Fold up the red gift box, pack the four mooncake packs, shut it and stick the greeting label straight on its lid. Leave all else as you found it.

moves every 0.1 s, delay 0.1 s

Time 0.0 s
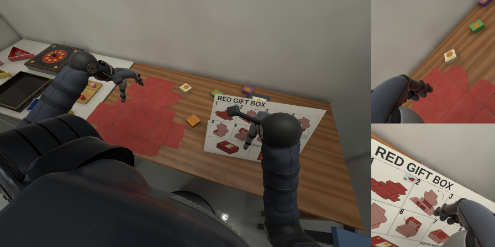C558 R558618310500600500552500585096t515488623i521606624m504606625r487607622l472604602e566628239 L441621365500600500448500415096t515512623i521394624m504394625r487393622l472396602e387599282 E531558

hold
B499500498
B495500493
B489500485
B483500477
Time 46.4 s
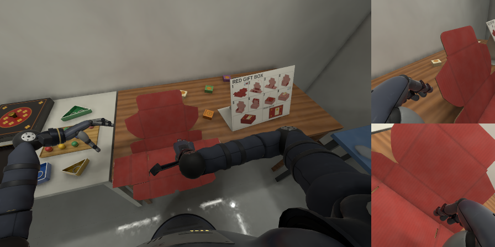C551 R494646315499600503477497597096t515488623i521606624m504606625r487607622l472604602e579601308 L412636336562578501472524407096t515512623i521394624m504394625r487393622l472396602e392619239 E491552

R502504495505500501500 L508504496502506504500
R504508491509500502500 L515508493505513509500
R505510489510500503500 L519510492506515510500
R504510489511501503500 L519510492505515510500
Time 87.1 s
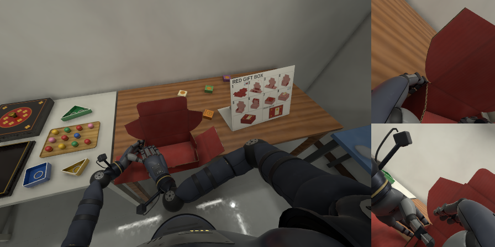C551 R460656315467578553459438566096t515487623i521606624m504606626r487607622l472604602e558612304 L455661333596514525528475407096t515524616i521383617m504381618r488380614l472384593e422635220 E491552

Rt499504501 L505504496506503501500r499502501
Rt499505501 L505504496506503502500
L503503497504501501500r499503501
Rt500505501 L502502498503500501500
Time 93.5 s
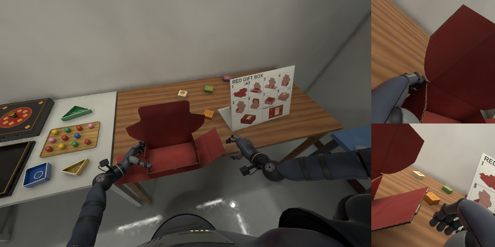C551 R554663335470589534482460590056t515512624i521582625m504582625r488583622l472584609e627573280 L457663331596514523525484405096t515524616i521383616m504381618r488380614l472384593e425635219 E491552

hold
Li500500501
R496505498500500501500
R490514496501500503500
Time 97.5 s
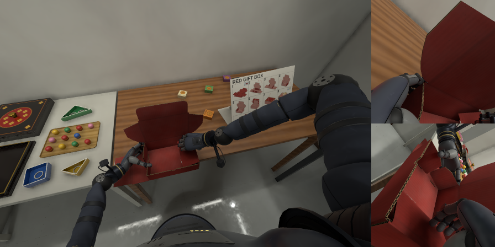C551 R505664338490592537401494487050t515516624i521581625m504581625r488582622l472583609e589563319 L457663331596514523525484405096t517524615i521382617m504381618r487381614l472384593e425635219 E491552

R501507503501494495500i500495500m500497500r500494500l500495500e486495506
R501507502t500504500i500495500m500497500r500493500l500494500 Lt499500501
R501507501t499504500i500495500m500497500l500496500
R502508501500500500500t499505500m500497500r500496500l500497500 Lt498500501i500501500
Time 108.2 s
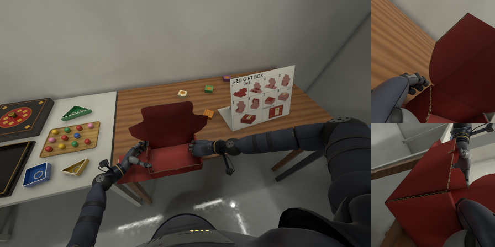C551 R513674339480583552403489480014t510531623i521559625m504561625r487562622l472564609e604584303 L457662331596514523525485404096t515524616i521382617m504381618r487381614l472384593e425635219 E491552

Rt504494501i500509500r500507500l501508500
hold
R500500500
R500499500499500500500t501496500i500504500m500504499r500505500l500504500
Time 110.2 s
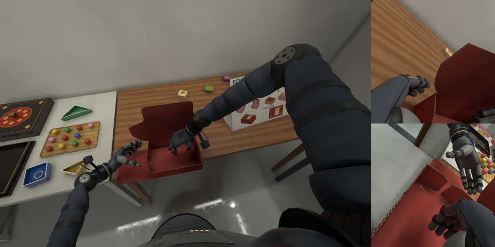C551 R495661332507600499402507481040t515519624i521574625m504575626r487575622l473577609e562549326 L447655327596516521524476406096t515522618i521385620m504386621r487385617l472388597e415632215 E491552

R494531499499500500500 L492495495506509513500t500498501i500515504m500512503r500513502l500512507
R498521500 L493495495507509514500t500496503m500511502r500511501l500509505
R500516500499500500500 L494494495507510514500t500493503i500506500
R501514499 L494494495507510514500t500488504i500503500m500505500r500504500
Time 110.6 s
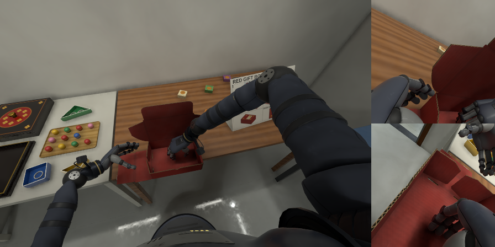C551 R492675331508600497402507481040t515519624i521574625m504575626r487575622l473577609e558562326 L443652323593535510514491401096t515516621i521403626m504401626r488402621l472402606e408629215 E491552

R501509500 L494495495506509513500t500488503m500504500l500502501
R503509500 L495495495506509513500t500490501
Ri501502501m501503502 L494495496507509514500l500501500
Ri501503501m501504502 L494496497507509514500t500497501i500503501
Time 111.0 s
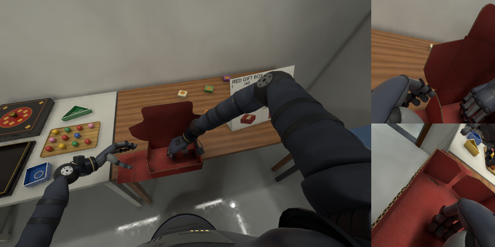C551 R491676332506600496402506481038t515519624i521572625m504571624r487575622l473577609e557565327 L440651321585553502501502400082t515502625i521405625m504406626r488405621l472405607e401626217 E491552

Rm501505502 L495495496506510513500t500491501i500506500m500503499
Ri500504501m500506502 L495495496506510513500t500499500i500500499m499500500
L495495496507509514500t500501499i500498499
Rm500506502 L495496496507509514500t500502499i500503500m500505500r500506500l500506501
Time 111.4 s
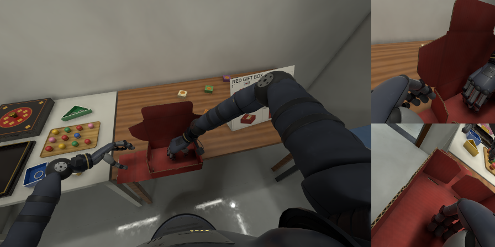C551 R491676332506600496402505481038t515519624i521573625m504572624r487575622l473577609e558565327 L437649319572569497485511402074t515497625i521409625m504407625r488405621l473408608e395622218 E491552

Ri500504502m500507503 L497499496506511512500t500491500i500514501m500512500r500513500l500513501
L499501498506513512500t500489500i500513500r500513500
Ri500505501m500507503 L500503498506514512500t500489500i500511500m500512500r500512500
Ri500505501m499508503 L500503498506513512500t500490500i500512500m500512500r500512500l499508499
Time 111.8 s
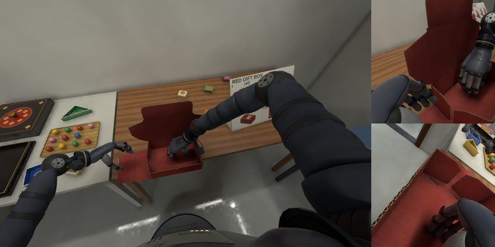C551 R491676332506600496402505481039t515519624i521573626m504573625r487575622l473577609e558565327 L435649317557582494466516407057t515491625i521420626m504417626r488417621l473421610e391619220 E491552

L500503498506513512500t500490500i500507500m500512500r500511500l499504500
Ri500505501 L500502498506514511500t500490500i500506500m500506500r500505500l500505500
Ri500506501m500509503 L501503497506514511500t500500499i500503500m500501500r500504500l500502500
L500503498506513512500t501491498i500508499m500504499
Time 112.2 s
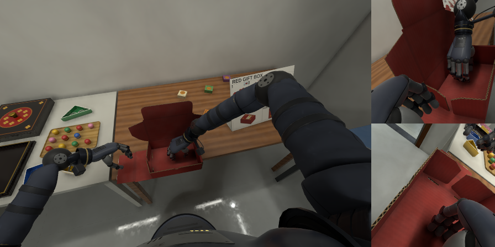C551 R491676332506600496402505481039t515519624i521573626m504573625r487575622l473577609e558565327 L435650315540591492445516418035t515479625i521429626m504429626r488428621l472426609e387616223 E491552

L500504497506513512500t500497500i500501500m500502500
Rm500510503 L500504497506513512500t501491499i500504499m500503499
L500503497506514512500t501484497i500506498m500504499
Ri500506500 L501504498506514511500t500501500i500498500m500499500
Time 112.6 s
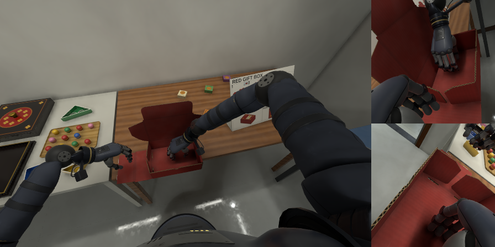C551 R491676332506600496402505481039t515519624i521573626m504573625r487575622l473577609e558565327 L434652313521598495428512432025t515473624i521434625m504432625r488430621l472428609e385614225 E491552

Rm500510503 L504509501506514510500
Ri500506500m499511503 L507514504505515508500
L510518507505517507500
Ri500506501 L512520509505517506500t500501501
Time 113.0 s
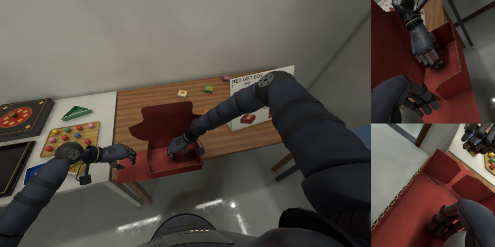C551 R492676332506600497402505481040t515519624i521574625m504573625r487575622l473577609e558565327 L436656314506600501413506451029t515475624i521431625m504431625r488430621l472428609e384614230 E491552

L513521510505517506500
Rm500511503 L513519509504516506500
L518512508502510503500
Rm500512504 L523504507
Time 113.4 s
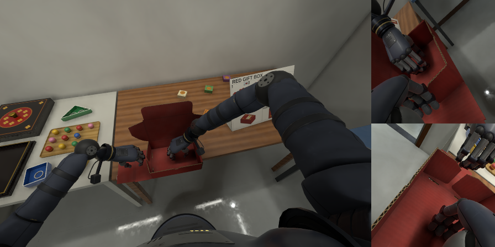C551 R492676332506600497402505481040t515519624i521574625m504574625r487575622l473577609e558565327 L441664317499600506404500472030t515476625i521431625m504431625r488430621l472428609e388617237 E491552

L525501506
L526500506
L526500507
L520500505
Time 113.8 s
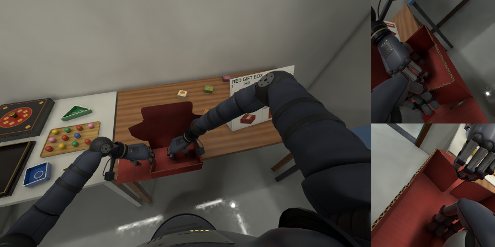C551 R492676332506600497402505481040t515519624i521575625m504574625r487575622l473577609e558565327 L453665320498600507403500475030t515475625i521431625m504431625r488431621l472428609e394620243 E491552

L499500501
L479498497
Rm499512504 L469497495
Ri500505501 L471493495t500505500i500495500m500495500r500495500l500496500
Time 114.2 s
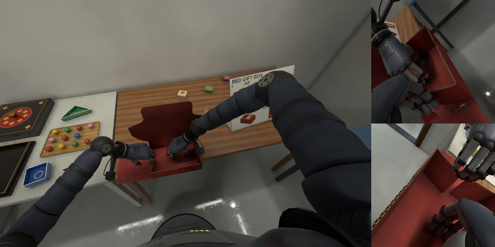C551 R491676332506600497402505481040t515519624i521575625m504574625r487575622l473577609e558565327 L450664319498600507403500474030t515475625i521431625m504431625r488431621l472428609e394620243 E491552

L483476496500500500500t500513500i500487500m500487500r500488500l500487500e487490494
L494463496500498500500t500521500i500479500m500480500r500483501l501483500e490491498
Rm500513504 L499470498501493498500t500525499i500475500m500477500r500476500l500481497
L498486500503487497500t500525498i500479500m500477500r500477500l501483494
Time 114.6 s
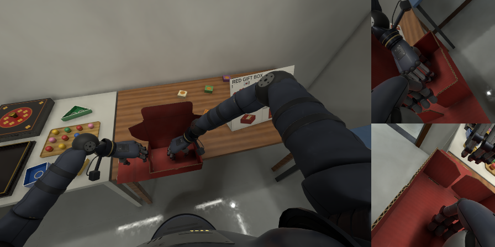C551 R492676332506600497402505481040t515519624i521575626m504574625r487575622l473577609e558565327 L445653316499600508404501472061t515491625i521414626m504415625r488416622l472412609e388616240 E491552

Rm500513504 L497496500504484496500m500483500r500483499l499486493
L496499501504485496500i500493499
Ri500505500 L497500502502490497500i500496499r500495500l499494497
Rm499514504 Lt500501500r500497500l499496498
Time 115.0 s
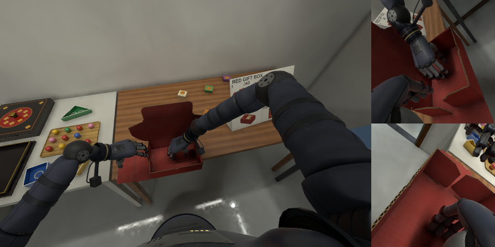C551 R492676332506600497402505481040t515519624i521575626m504574625r487575622l473577609e558565327 L444650316502599513412508453096t515512623i521397625m504395626r488396622l472399604e387616232 E491552

hold
Ll500498499
Ri500503500
Ri500502500
Rm499515504 L499502502
Ri500501501 L499503503
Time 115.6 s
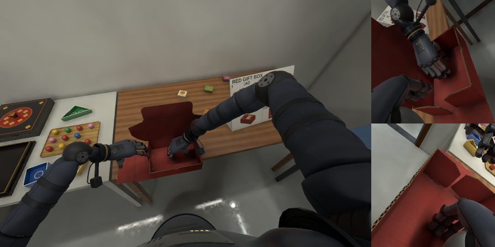C551 R492676332506600497402505481041t515519624i521577625m504574625r487575622l473577609e558565327 L444650316502599513413509451096t515512623i521394624m504394626r487393622l472396602e387616231 E491552

Ri500500501
hold
Ri501500500
Ri501499500m500516504
L499501501501496499500
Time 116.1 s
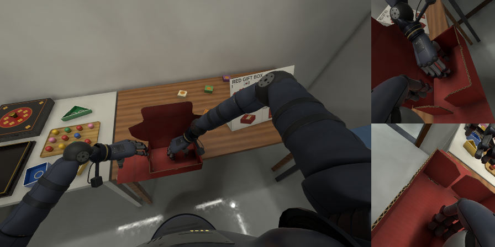C551 R491676332506600497402505481041t515519624i521576626m504574625r487575622l473577609e558565327 L444651317502599513413509451096t515512623i521394624m504394626r487393622l472396602e387616231 E491552

Ri500498500 L498500501502489497500
Rm499517503 L497499501503484496500
L497499501504483496500
Ri500497499 L497500501504483496500
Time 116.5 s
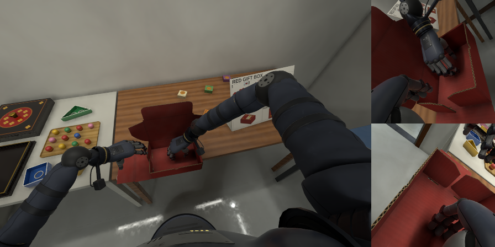C551 R491676332506600497402505481041t515519624i521576626m504573625r487575622l473577609e558565327 L443650317504599517421513440096t515512623i521394624m504394626r487393622l472396602e388617226 E491552

L497500501504483496500
Rm499517503 L498499501505482496500
Ri500497500m499518504 L498499501505482495500e528515476
L497500501504483495500
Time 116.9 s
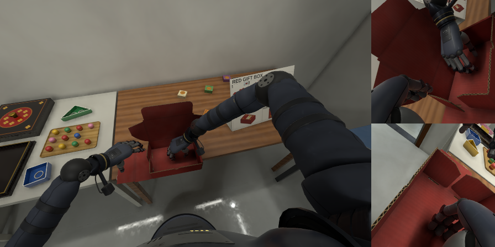C551 R492676332506600497402505481040t515519624i521575625m504573624r487575622l473577609e558565327 L442649317505597524440522423096t515512623i521394624m504394626r487393622l472396602e395621216 E491552

Ri500497500 L497500501504483496500
L497500501504482496500
L498500501504483496500
Ri500496500m499519504 L498499501504483496500
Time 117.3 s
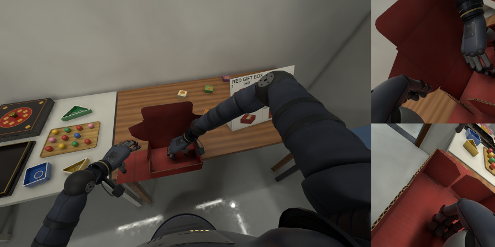C551 R491676332506600497402505481040t515519624i521575625m504574625r487575622l473577609e558565327 L441649317505595531461530413096t515512623i521394624m504394626r487393622l472396602e409627206 E491552

L498499501504482496500
L497500501504483496500
L497501500505484496500e537502487
Rm500519504 L494503496507490496500
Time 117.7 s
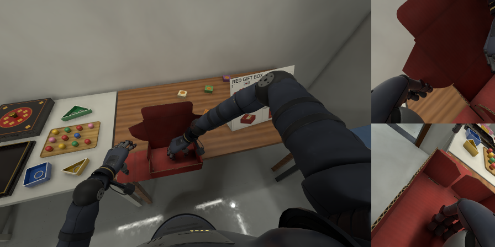C551 R491676332506600497402505481040t515519624i521575625m504574625r487575622l473577609e558565327 L440648317502592539490538408096t515512623i521394624m504394626r487393622l472396602e428631200 E491552

L490506490512499497500e487484470
L487509485516506498500
L486510483517508498500
R501509499 L485510484516508498500
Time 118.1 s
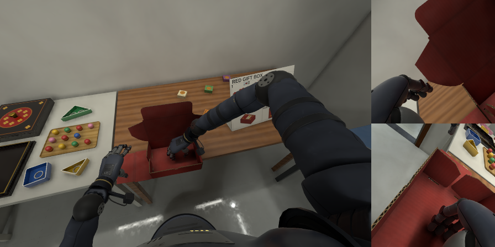C551 R491676332506600497402505481040t515519624i521573625m504574625r487575622l473577609e558565327 L437649314503586551498551414096t515512623i521394624m504394626r487393622l472396602e425625188 E491552

Ri499499500 L485509485516507498500
Ri499500500 L486509485517507498500
L486510484517508498500
Ri500501500 L488517486514507498500
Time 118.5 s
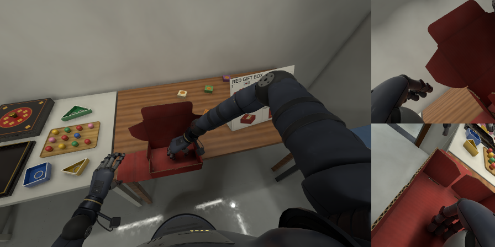C551 R491676332506600497402505481039t515519624i521572625m504574625r487575622l473577609e558565327 L431652306513568572490573432096t515512623i521394624m504394626r487393622l472396602e408614181 E491552

Ri500502500 L491528490510505498500
Ri500502501m499518505 L496539494505503499500
Ri500503501 L499547497502501500500
Ri501503501 L498541508
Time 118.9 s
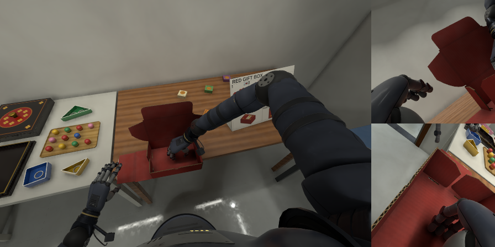C551 R492676332506600497402505481039t515519624i520572625m504574625r487575622l473577609e558565327 L428661301520556580487583445096t515512623i521394624m504394626r487393622l472396602e402613186 E491552

L495525526
Ri501503500 L494502530498500499500
L496481518497500498500
L498468506497500497500
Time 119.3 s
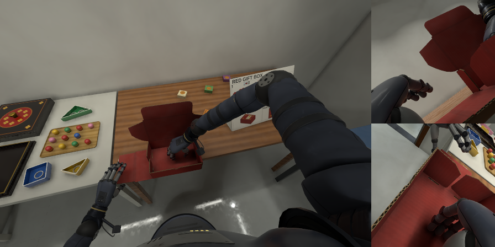C551 R492676332506600497402505481040t515519624i521573626m504574625r487575622l473577609e558564327 L426674308521555581487583446096t515512623i521394624m504394626r487393622l472396602e404620195 E491552

Rm499519504 L498465503496500496500
L501465505495500495500
L506466507495500495500
L510467509495501495500
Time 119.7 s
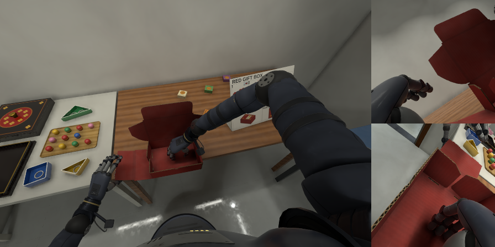C551 R491676332506600497402505481041t515519624i521575626m504574625r487575622l473577609e558565327 L426659310524559577491580441096t516514623i521394624m504394626r487393622l472396602e399615191 E491552

L512468509494501495500t499497501
Ri499500499 L516471510494501494500
Ri499499499 L521476511494501494500t499496501
L525479512494501495500t499495502
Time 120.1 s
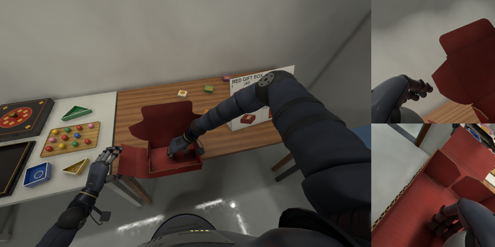C551 R491676332506600497402505481041t515519624i521576626m504574625r487575622l473577609e558565327 L432646313530563571497575434096t516515622i521394624m504394626r487393622l472396602e398613190 E491552

Ri500499500 L527480512495501495500
L528484512495501495500
Rm500519503 L530489512494501495500t500497501
L531494512494501495500
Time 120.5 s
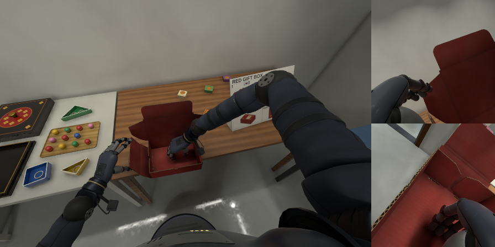C551 R491676332506600497402505481040t515519624i521574625m504574625r487575622l473577609e558565327 L444637317535567566501570428096t514511623i521394624m504394626r487393622l472396602e404619193 E491552

L532496512494502496500t501498501
L515499507497501498500t502499501
Rm500518504 L484503496503499502500
L461509488507498504500t502500500
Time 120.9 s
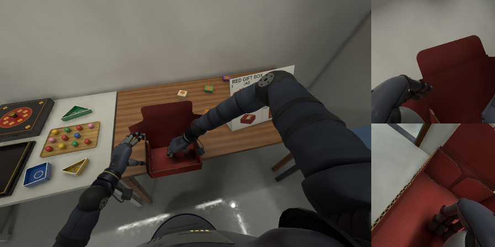C551 R491676332506600497402505481041t515519624i521574625m504575625r487575622l473577609e558565327 L455635320540569560504564423096t514510623i521394624m504394626r487393622l472396602e413626198 E491552

L456516486508498505500
L458521488507498506500t501490501i500507501m500508500r500508500l500506503
L462525489506498506500t500487501i500511501m500511500r500512500l500509505
Rm500518505 L464524488501497504500m500511500r500512500l500507504
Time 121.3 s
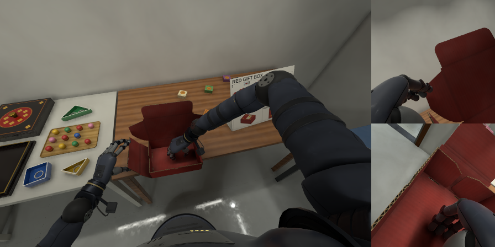C551 R492676332506600497402505482040t515519624i521574625m504575625r487575622l473577609e558565327 L439640315533565568500572431096t515509624i521396625m504396626r488395622l472397603e401616191 E491552

Rm500517505 L465519487493494499500i500512500m500511500r500511500
L469516488487492496500t500495500i500513500m500512500r500512500l500507503
L475516490485492497500t500491498i500503499m500504499r499500500l500502500
L483517493484492499500t501484497i500476494m500474493r500477497l500485491
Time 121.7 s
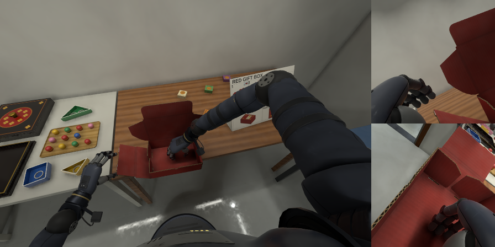C551 R492676332506600497402505482040t515519624i521574625m504574625r487575622l473577609e558565327 L424649309528570566506567426068t515495627i521412625m504411626r488411622l472406607e397609186 E491552

L490519496485491502500t500504499i500494500m500488499r500498500l500497499
L495520497485491504500t500501500i500509501m500506501r501510500l500506502
L496521498485491504500i500520503m500508503r500514501l500511505
L497516499488493503500t500498500i500509501m500505501r500510500l500510502
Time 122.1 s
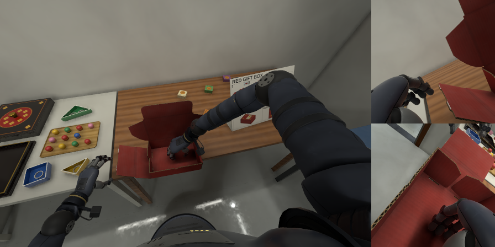C551 R492676332506600497402505482040t515519624i521574625m504574625r487575622l473577609e558565327 L418656306521582553514552415075t515488624i521401624m504397623r487402622l473402606e406613183 E491552

L498508500i500504500m500507500
Lt500496500i500502500m500502500r500503500
L499501501499500500500t501482498i500510499m500505500r500501500
Lt500501500i500501500m500505500
